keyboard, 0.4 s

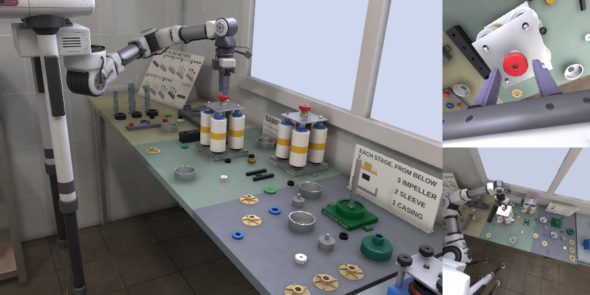R 22 340 1451, 0 100 0, 26 0 -97, 50. Base. Camera 588, 1 36 93, 100 -4 0

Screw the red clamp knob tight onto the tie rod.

> a39 r52 s22 q11 z57
